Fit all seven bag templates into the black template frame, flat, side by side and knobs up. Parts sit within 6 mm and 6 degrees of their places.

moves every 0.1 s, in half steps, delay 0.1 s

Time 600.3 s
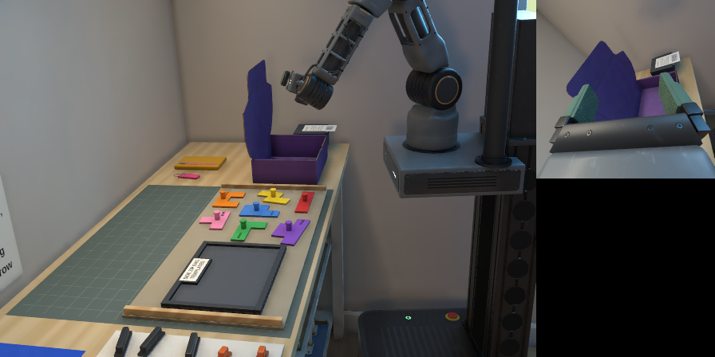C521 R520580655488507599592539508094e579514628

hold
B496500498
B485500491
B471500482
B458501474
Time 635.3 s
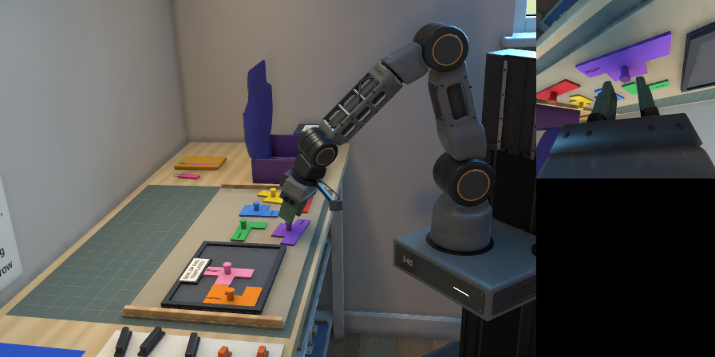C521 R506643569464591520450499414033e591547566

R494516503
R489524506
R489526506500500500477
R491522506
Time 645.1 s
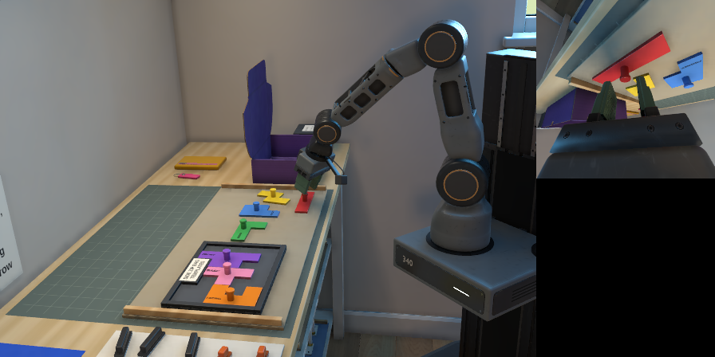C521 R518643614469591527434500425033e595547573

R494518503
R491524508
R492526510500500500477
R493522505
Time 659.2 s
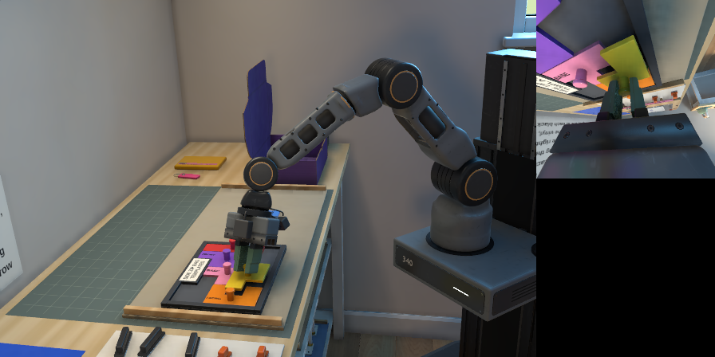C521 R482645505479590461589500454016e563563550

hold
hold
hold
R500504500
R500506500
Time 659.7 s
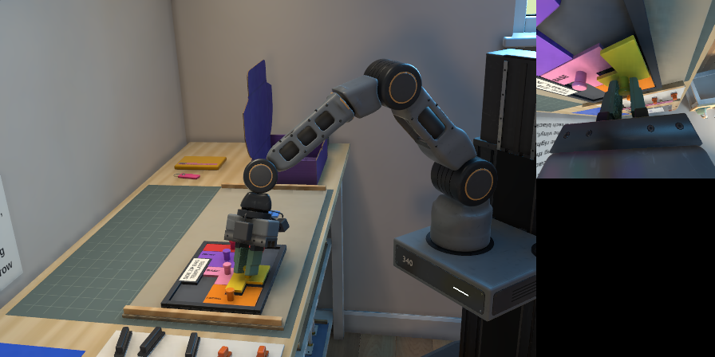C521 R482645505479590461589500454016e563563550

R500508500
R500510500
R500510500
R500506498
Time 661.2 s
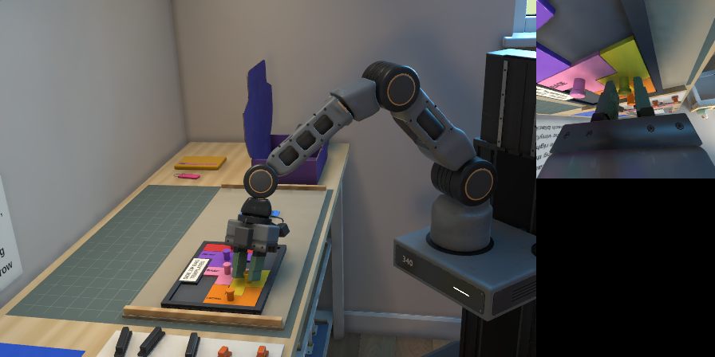C521 R482648505479590461589500454026e562564550

R501470508500504500500
R501458530500516500500
R502456555500528500507
R503470571500534500500
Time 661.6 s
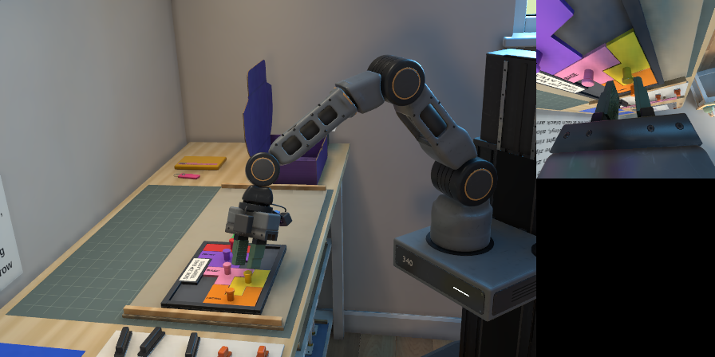C521 R482640511475590464583500444026e567559553

R502484577500536500500
R502494577500536500500
R504496577500536500500
R504498577500538500500
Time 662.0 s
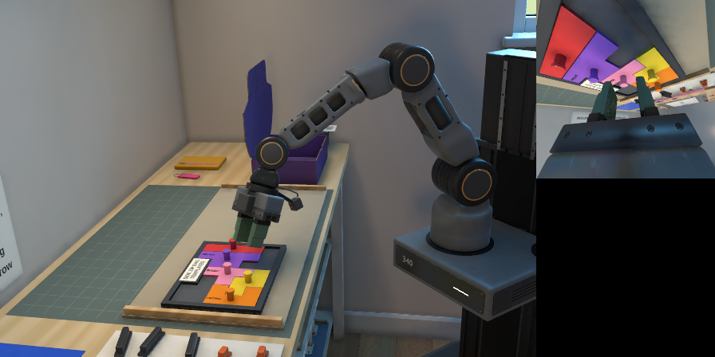C521 R483638528466590471565500424033e573555559

R504500579500538500500
R504502577500536500500
R504500579500536502500
R504500579500536500500
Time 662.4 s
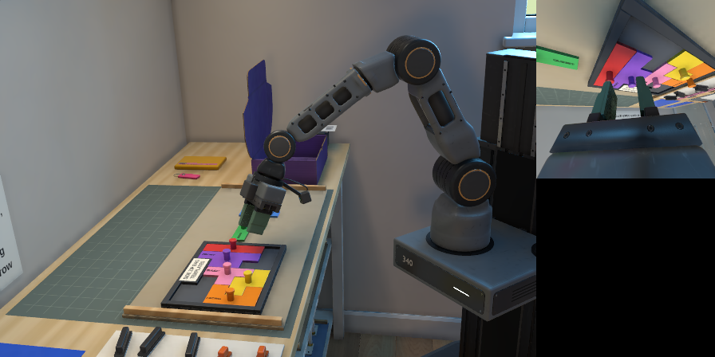C521 R484638546459589481541500409033e577552564

R504500579502538500500
R504500577502538500500
R506500578500538500500
R506500578500536502500
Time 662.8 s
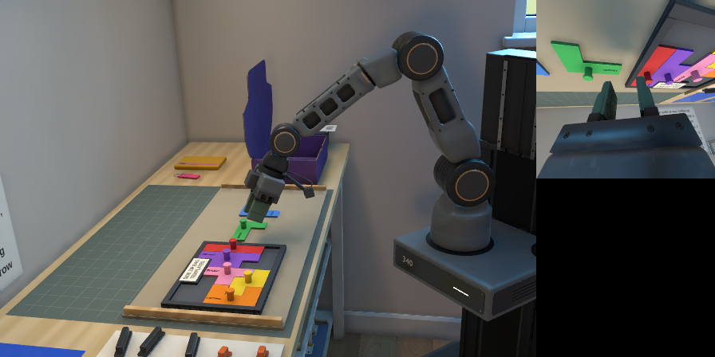C521 R485638563455589494513499401033e580551567

R504502579502536502500
R504502579502538500500
R504504581500538500500
R504504579500538500500
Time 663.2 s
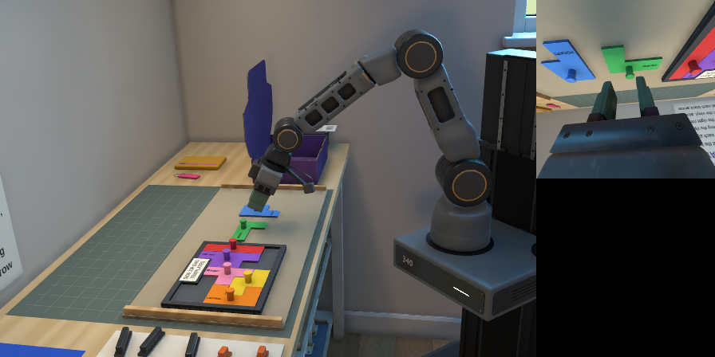C521 R486638580455589506485499401033e580551570

R504506579500538500500
R501510575502536500500
R499514573502534500500
R497516553500526500500
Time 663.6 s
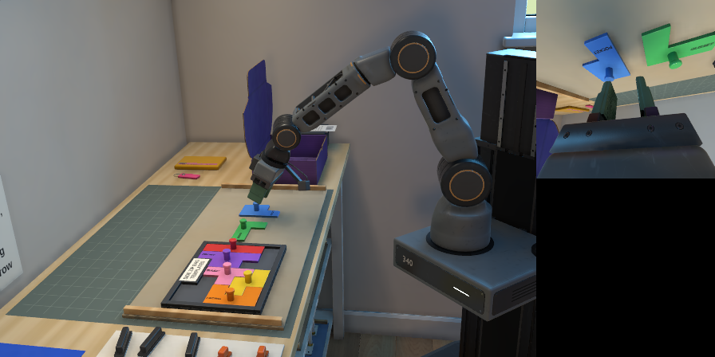C521 R486640597458589519458500409033e577552574

R496518533500516500500
R497510515502508502500
hold
R500498498500500500500
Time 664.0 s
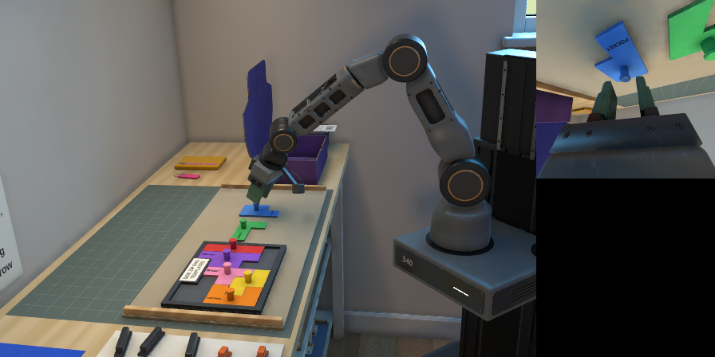C521 R486643602460589522451500413033e575554575

hold
R500500500
R500502500
R496508503
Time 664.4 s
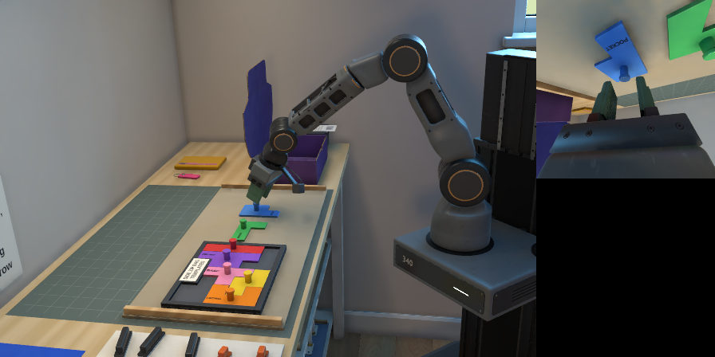C521 R485643602460589522451500413033e575554575

R492516503
R491524506
R489526506500500500477
R491520506
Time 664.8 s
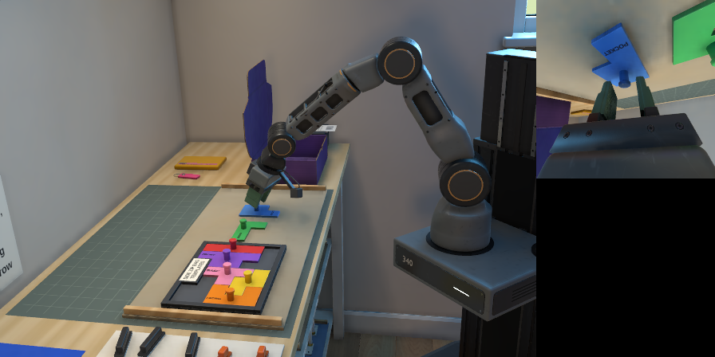C521 R483647603460589522451500413033e571556576

R494512503
hold
R500502500
R500500500500500500481
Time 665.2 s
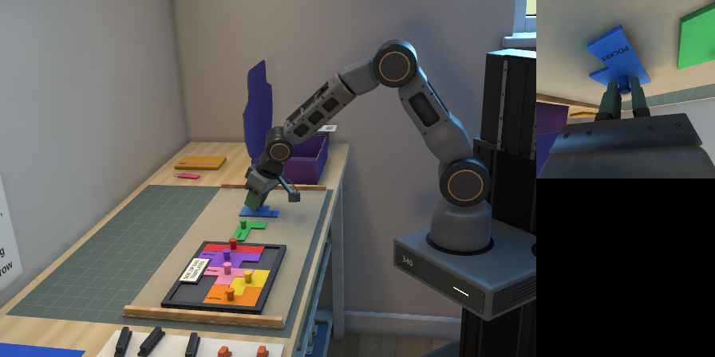C521 R483649603460589522451500413017e570557576

hold
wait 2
R500486498
R497470492500496500500
R490458467500486500500
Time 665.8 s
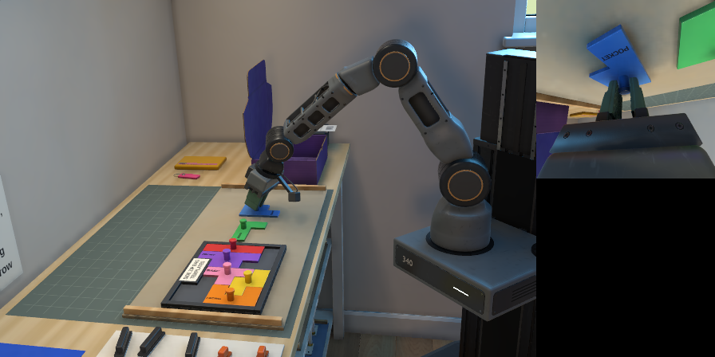C521 R483647603460589522452500412016e571556576

R483454440500474500500
R478464423500466500500
R475476415500464500500
R474486413500462500500
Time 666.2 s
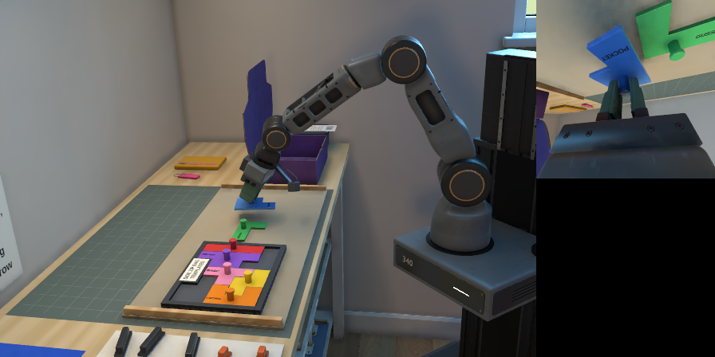C521 R479638589456589514471500404016e574554572

R474492413500462500500
R474494413498462500500
R476498413498462500500
R476498413500462500500
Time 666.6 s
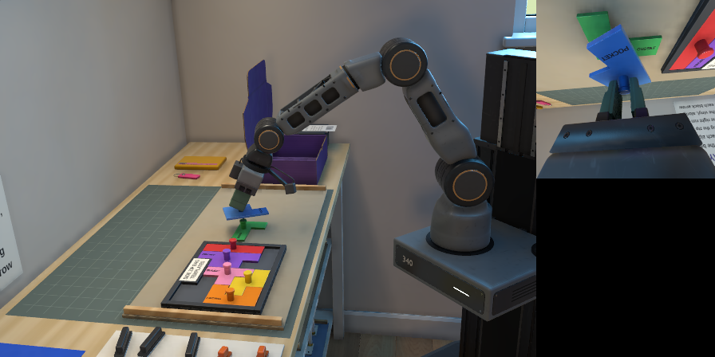C521 R473637570454589500499500400016e571555568

R476500413500462500500
R477500415498462500500
R479500414498462500500
R476500413500462500500
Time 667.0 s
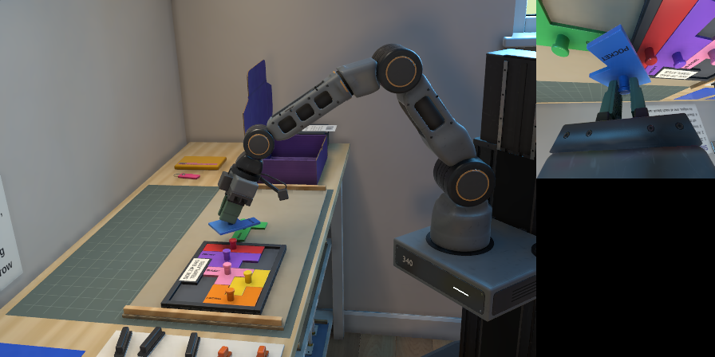C521 R468637551456589487528500404016e566559563

R477500415500462500500
R476500413498462500500
R479500414498462500500
R479500416500464500500
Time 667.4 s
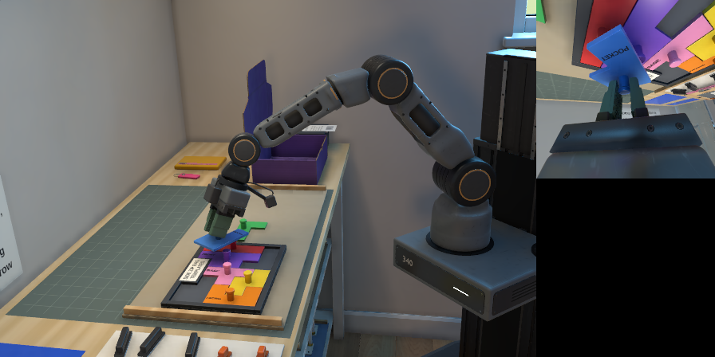C521 R463637531462589475555500416016e559565557

R479498416500464500500
R479498414500462500500
R479502414498462500500
R480514422498466502500
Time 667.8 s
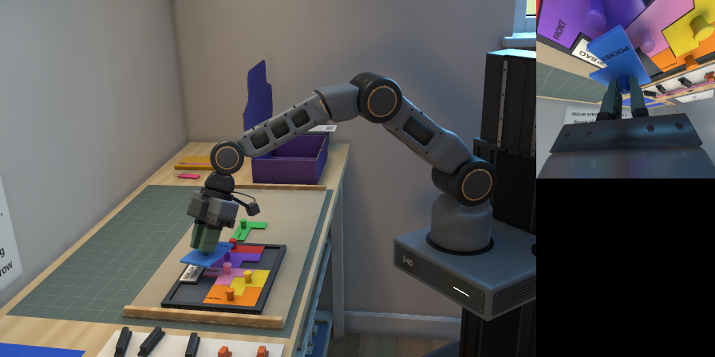C521 R458636512471589466576500435016e551575550

R484522432498470502500
R488528453500480500500
R494530479500490500500
R499522492
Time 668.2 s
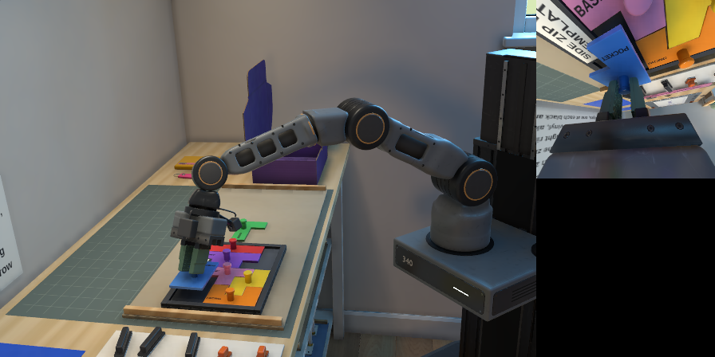C521 R455642500477589461587501451016e545585546

R500514498
hold
hold
hold
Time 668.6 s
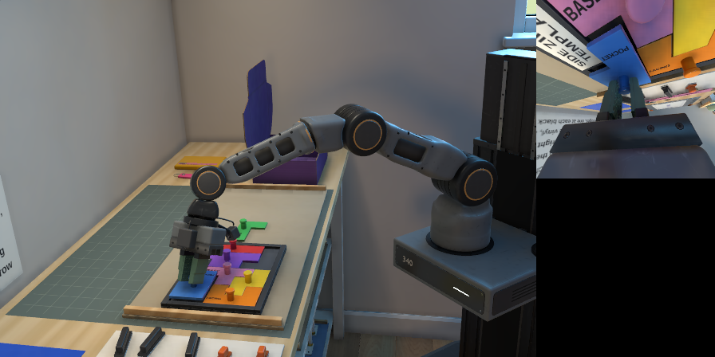C521 R455644499477589460588501452016e545585545

hold
R500502500
R500506500
R500510500
R500510500
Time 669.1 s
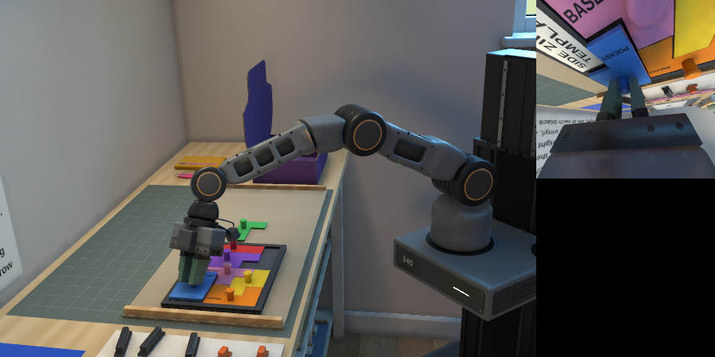C521 R454646499477589460588501452016e544586545

R500510502
R500506502
R500504500
hold
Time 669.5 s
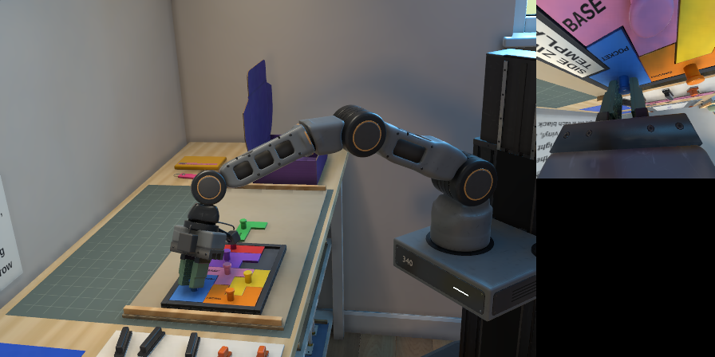C521 R454647499477589460588501452016e544586545

R500500500
hold
R500500500500500500510
hold
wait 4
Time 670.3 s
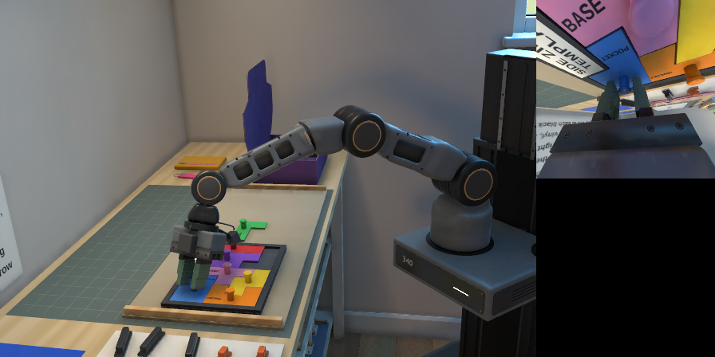C521 R454647499477589460588501452026e544586545

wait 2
R501486504500502500500
R501472508500508500500
R506468519500520500500
R508474531500530498507
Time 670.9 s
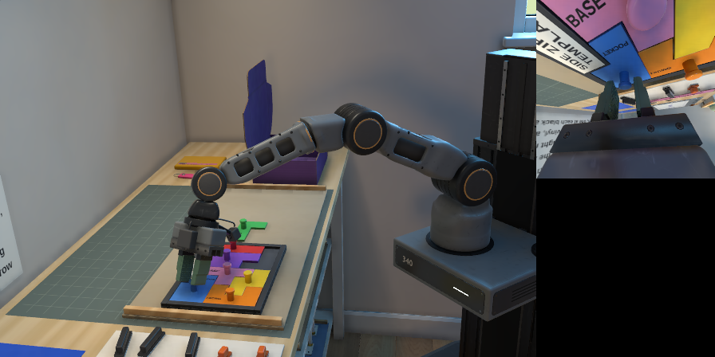C521 R455643501475589461585501448026e546582546

R509480537500536500500
R509486539500538500500
R509490539500538500500
R509492541502536500500
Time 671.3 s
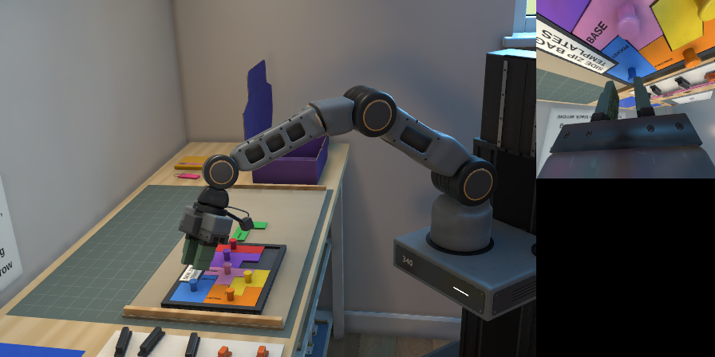C521 R457639509466589469568500427032e552573549

R511494539502536498500
R511496539500538498500
R509496539500538500500
R511496539502536500500
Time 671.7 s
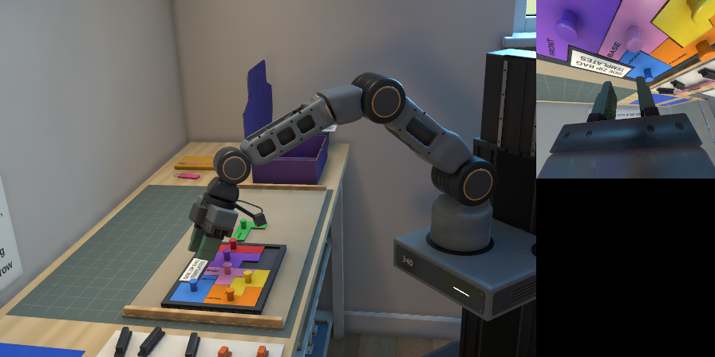C521 R459638517460589479544499410033e557568551

R511498539502536500500
R511498539500536500500
R511498539500538498500
R511498539500538498500
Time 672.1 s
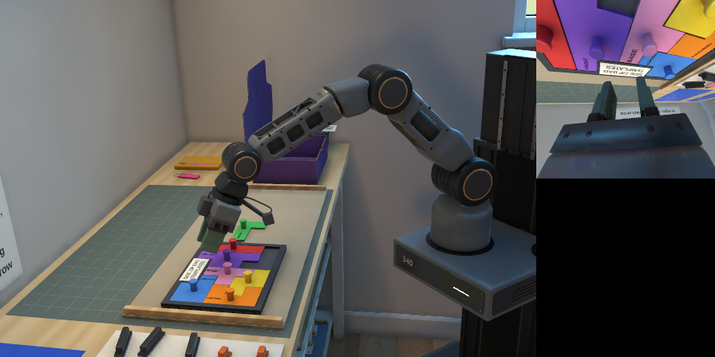C521 R461638526456589491518499402033e560565553

R511500539500536500500
R511500539502536500500
R511500539502538498500
R513500538500538498500
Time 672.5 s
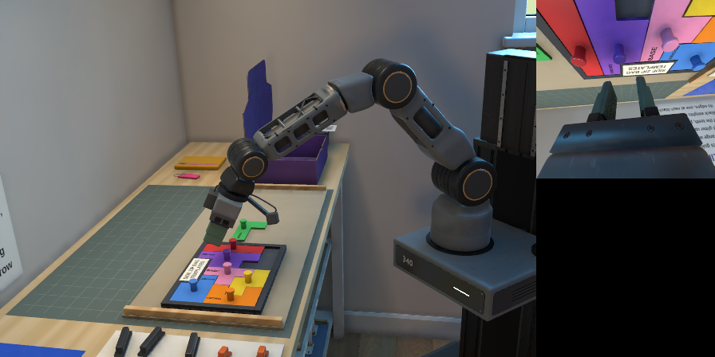C521 R464638535456590504490500401033e562563554

R513500540500538500500
R513500538500536500500
R513502538500536498500
R513500538500536500500
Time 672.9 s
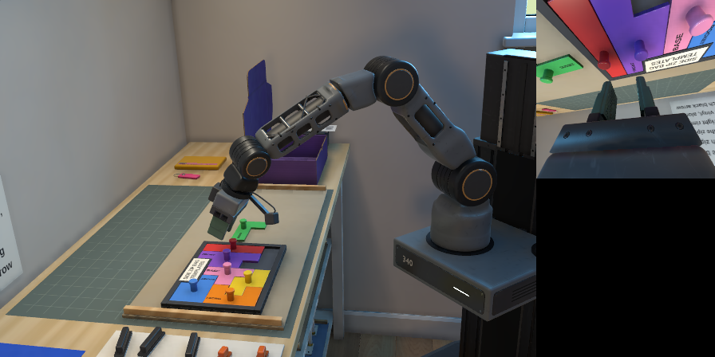C521 R467638543459590516462499407033e563562555

R513500538500538500500
R513500538500538500500
R513502538500536500500
R513502538500536498500
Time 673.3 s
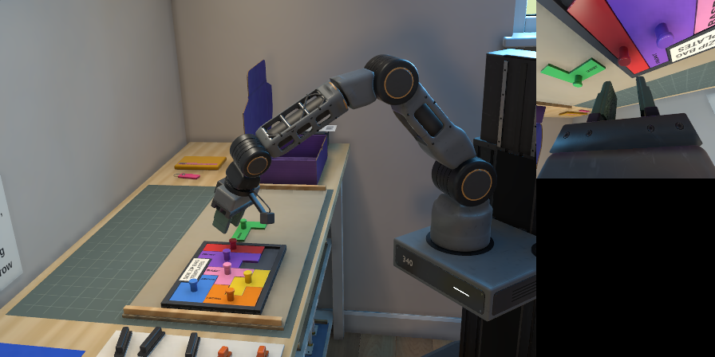C521 R470638552465590526438499422033e563561557

R513502538500538498500
R513502538500536500500
R515504538500536500500
R515504538500536500500
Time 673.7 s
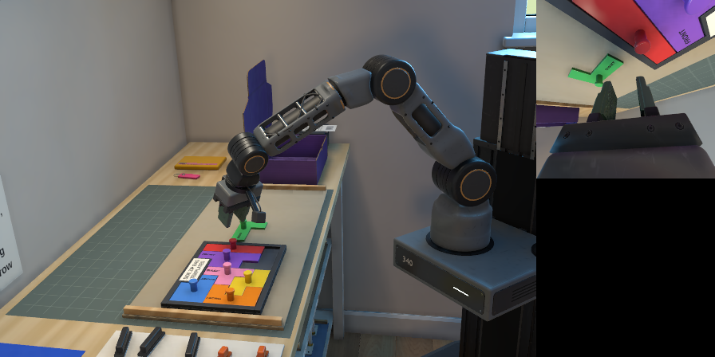C521 R473639560474590534418499442033e562562558

R513506536500538498500
R513506536500538498500
R513510536500536500500
R513510538500534500500
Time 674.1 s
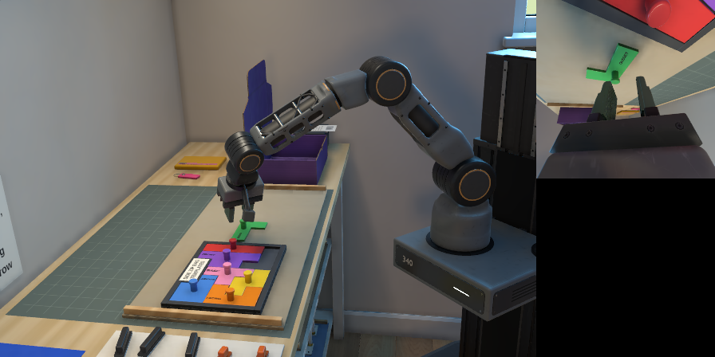C521 R476640568486591539405499468033e560563560

R509512529500528500500
R506514521500522500500
R502510512
hold
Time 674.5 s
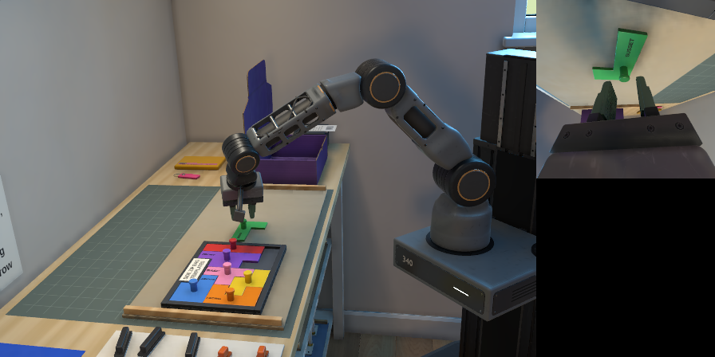C521 R478643575494591541401499487033e558565562

hold
R500508502
R499516506
R498524511
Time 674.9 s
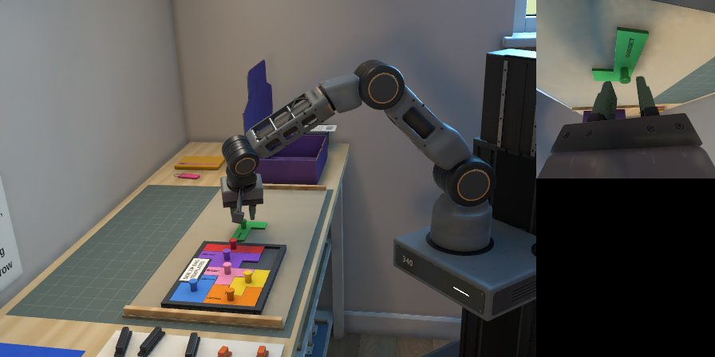C521 R477645575494591541401499487033e557565562

R498526513500500500477
R500522510
R499512506
R498506502
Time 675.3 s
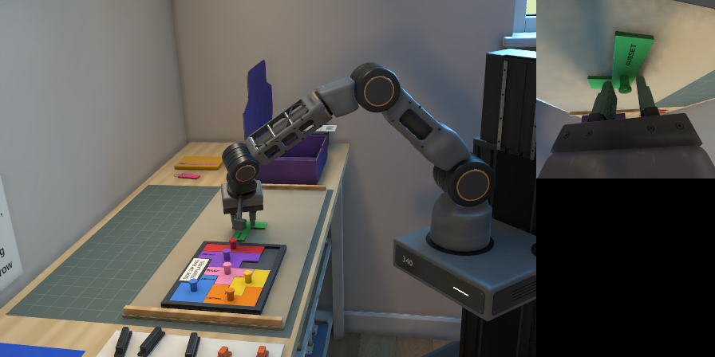C521 R477649577494591541401499487033e556567563

hold
hold
R500500500500500500482
hold
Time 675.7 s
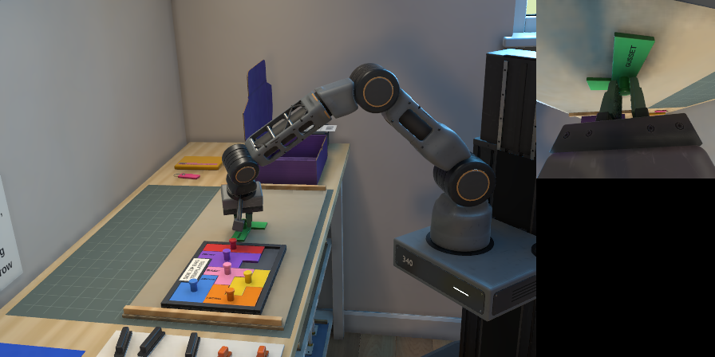C521 R477649577494591541401499487016e555567563

hold
hold
R502484498
R501470496500494500500
R500464490500482500500
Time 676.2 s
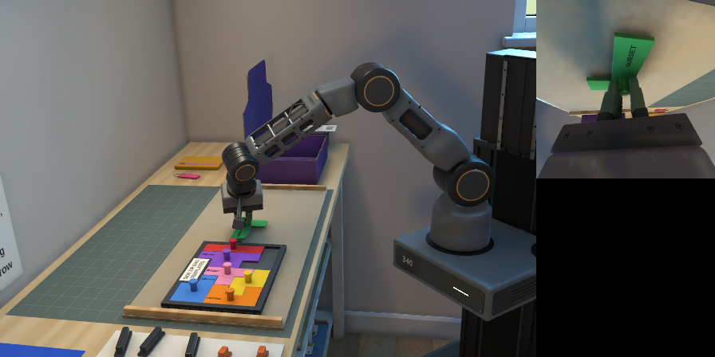C521 R477646577493591541401499485016e557566563

R501468486500470500500
R505474481500464500500
R505482481500464500500
R503488481500464500500
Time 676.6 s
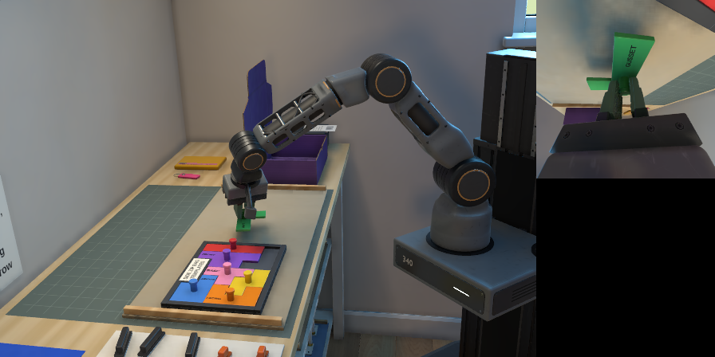C521 R478641573483591538408499461016e563561562

R502490479500464500500
R504490479500462500500
R504492479500462500500
R503494481500464500500
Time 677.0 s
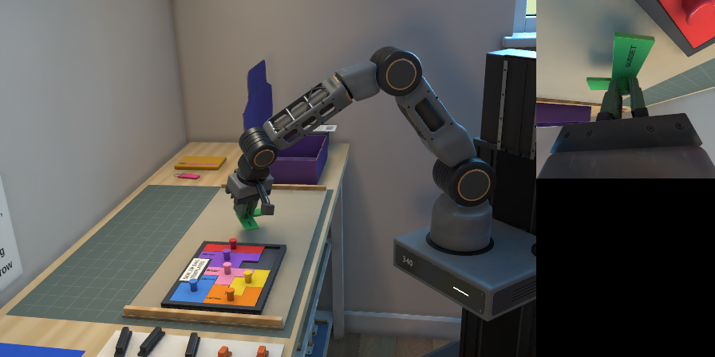C521 R479638569472591532423499436016e568557562

R503496481500464498500
R504494479500464500500
R504496479500464500500
R506496479500462500500
